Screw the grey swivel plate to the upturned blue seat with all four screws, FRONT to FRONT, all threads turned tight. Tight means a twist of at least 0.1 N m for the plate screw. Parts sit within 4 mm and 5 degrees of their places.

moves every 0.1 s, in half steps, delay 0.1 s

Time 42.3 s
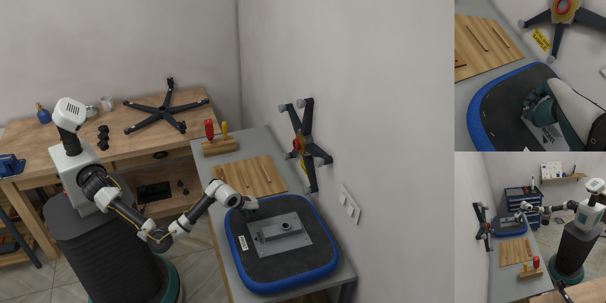C539 R501804507500600501582500557003t515536624i524554625m507553626r490541561l479540555e413789469

R506510479
hold
hold
hold
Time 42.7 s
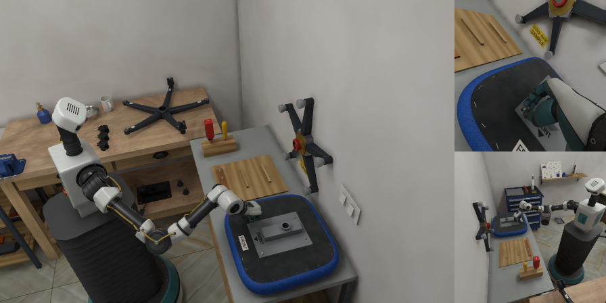C539 R503806503500600501582500557003t514535624i524554625m507553626r490541560l479540555e412786466

R498504501
R501508502
R501510502
R498504501
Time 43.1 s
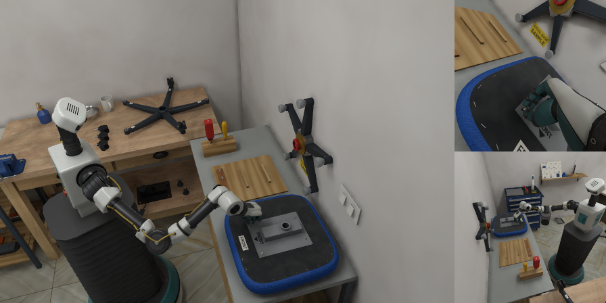C539 R503808503500600501582500557003t514535624i524554625m507553626r490541560l479540555e412787466

hold
R496496500499500498500
R496496502
hold
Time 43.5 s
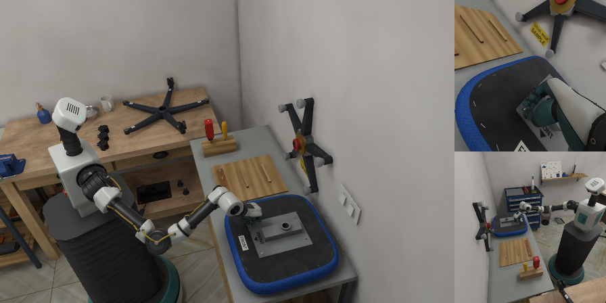C539 R503809503500600500582500557003t514535624i524554625m507553626r490541560l479540555e412787466

hold
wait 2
R498498501
R498500501
hold
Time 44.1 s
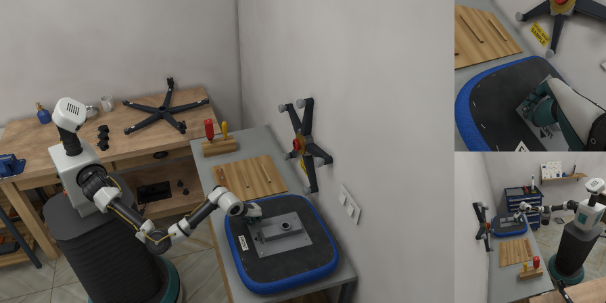C539 R503809503500600500582500557003t514535624i524554625m507553626r490541560l479540555e412788466

R496498500
R496498500
R497498499
R498498501
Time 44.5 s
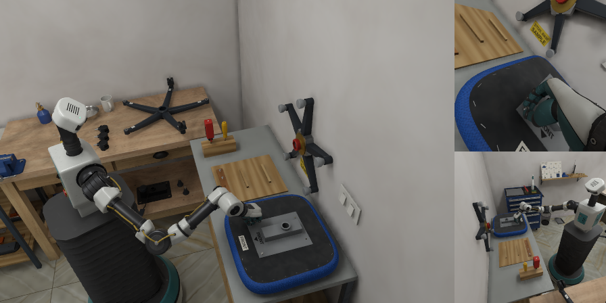C539 R503810503500600500582500557003t514535624i524554625m507553626r490541560l479540555e411788466

R496498502
R496498502t501505499i500498500
hold
R498498501
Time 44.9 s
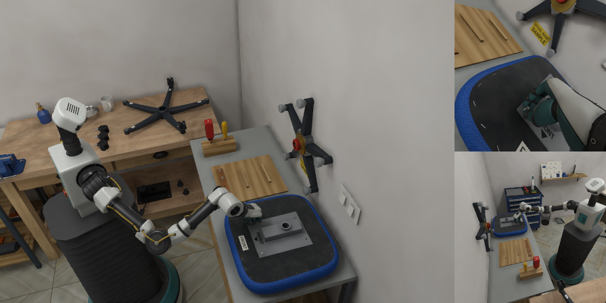C539 R503810503500600500582500557003t515536624i524554626m507553626r490541560l479540555e411788466

R498498501
R496500500
R496498500
hold
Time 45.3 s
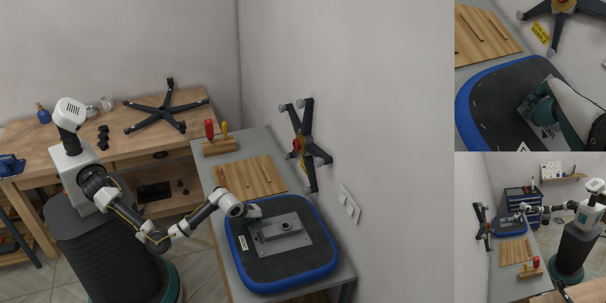C539 R503811503500600500582500557002t515536624i524555626m507553626r490541560l479540555e411788466

R498498501
R498502501
R496504502
R496502500
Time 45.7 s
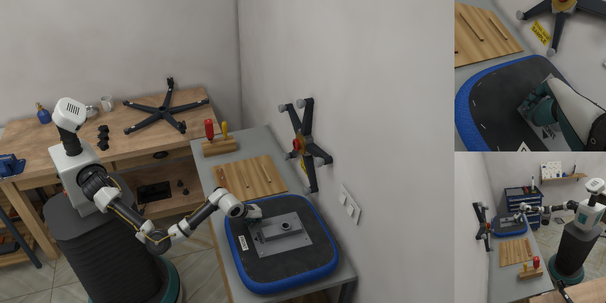C539 R504812503500600500582500557002t515536624i524555626m507553626r490541560l479540555e411789467

hold
R496494502
hold
hold
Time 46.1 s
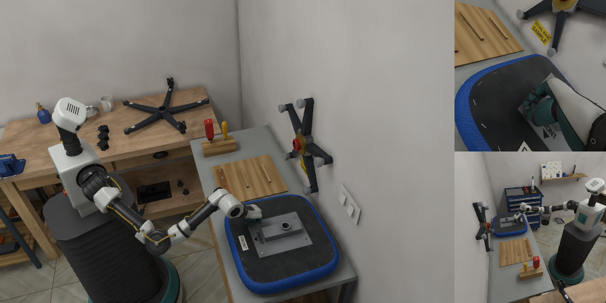C539 R503812503500600500582500557002t515536624i524554626m507553626r490541560l479540555e411789466

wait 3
Rt501502499i500499499m500499499
R498498501t500501500i500499500m500499500
Rt500498500i500502500m500502500
R496494500t500496500i500504500m500504500
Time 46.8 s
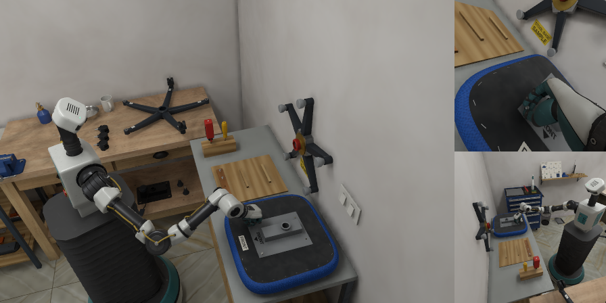C539 R504812503500600500582500557003t515536624i524554626m507553626r490541560l479540555e411789467

R495480503t500491500i501511500m500512500r500500501l500500501
R493464508t500493500i500510500m500511500r500500502l500500502
R476460534t500498500i499506500m500506500
R457468563r500500502l500500502
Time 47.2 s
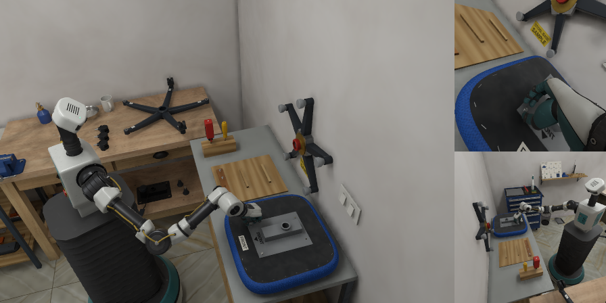C539 R503809503500600500582500557020t515528625i525563626m507564626r490541561l478540556e412788467

R441478584i499499500r500500502
R440482587r500500502l500500502
R451486573r500500502
R468490549
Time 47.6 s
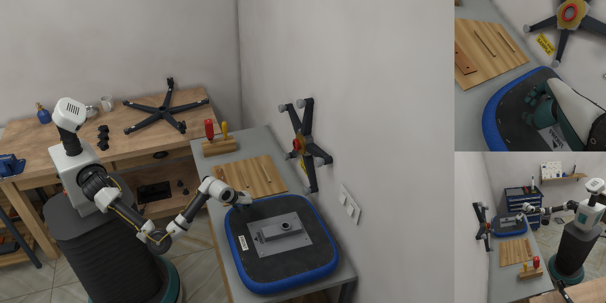C539 R493804519501600500582499557020t515529625i523564626m507565626r490541564l478540558e411793471

R483496524r500499501l501499501
R493496508
hold
hold
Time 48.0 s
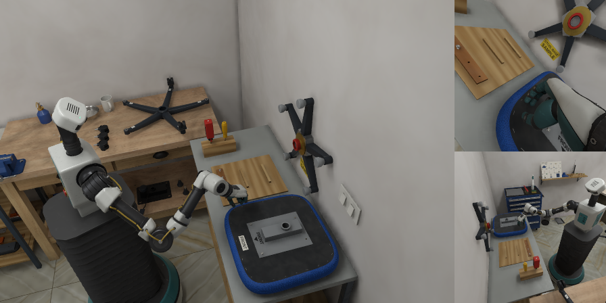C539 R489804525501600500582500557020t515529625i523564626m507565626r490540566l479539559e411797476

hold
B499498503
B498494513
B496487528
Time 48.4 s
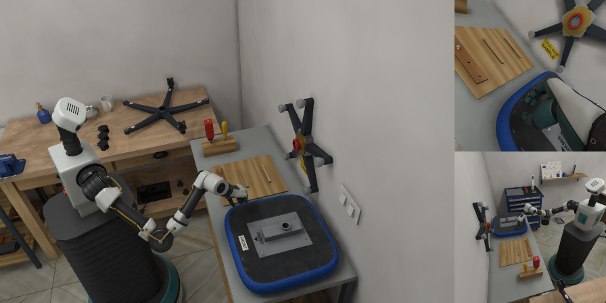C539 R489803526500600500582500557020t515529625i523564626m507565626r490540566l479539559e411797476

B494480543
B493473554
B492469564
B491466569
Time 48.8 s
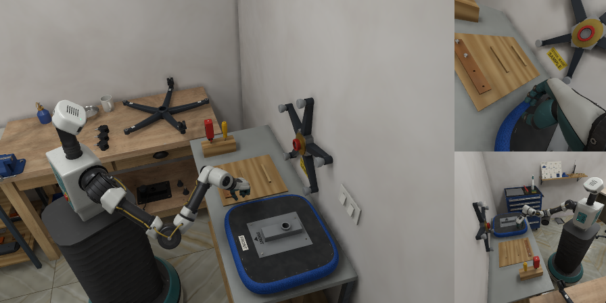C539 R492803538500600500575500566020t515529625i523564626m507565626r490540566l479539559e421797479

B491465572
B491465573
B491466571
B492469564
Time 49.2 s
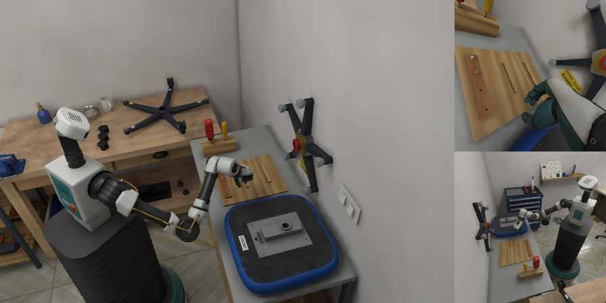C539 R495803560500600500559500581020t515529625i523564626m507565626r490540566l479539559e437797488

B493474554
B495480542
B496486530
B498493514
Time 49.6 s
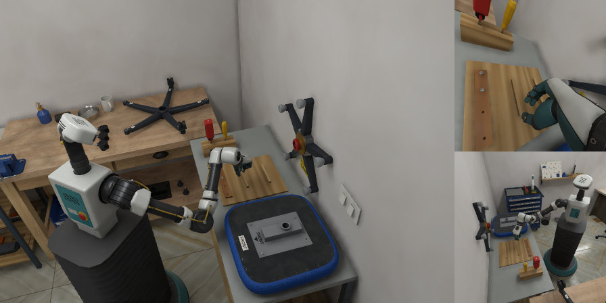C539 R494804578500600500545500589020t515529625i523564626m507565626r490540566l479539559e449797498

R496496500500500500500
hold
hold
hold
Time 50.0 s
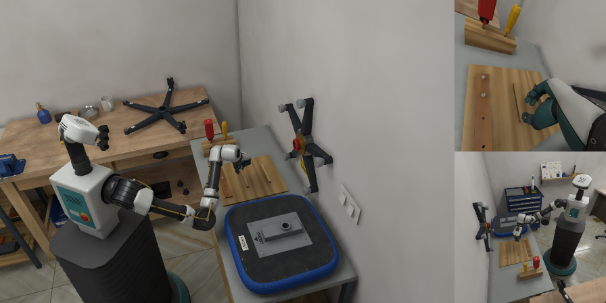C539 R493803581500600500542500591020t515529625i523564626m507565626r490540566l479539559e450797499

R479504508
R456512519
R429524532
R413538540
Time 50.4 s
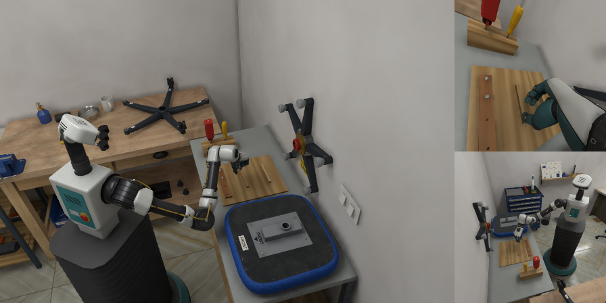C539 R489805583500600500542500591020t515529625i523564626m507565626r490540566l479539559e448800501

R411552541
R422558536
R451552522
R474542510
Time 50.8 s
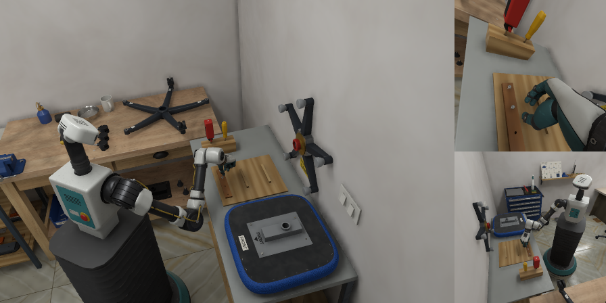C539 R473815591500600500543500591020t515529625i523564626m507565626r490540566l479539559e432814512

R490522503
R496506500
hold
hold
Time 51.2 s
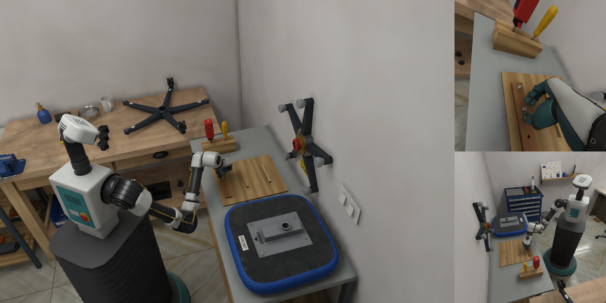C539 R470822592500600500542500591020t515529625i523564626m507565626r490540566l479539559e427817512

hold
hold
hold
R498494501
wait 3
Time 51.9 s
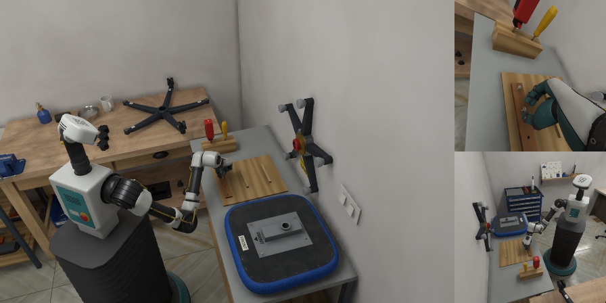C539 R470821592500600500542500591020t515529625i523564626m507565626r490540566l479539559e427817513

R496504497
R496512495
R496514497
R497512499
R497510499
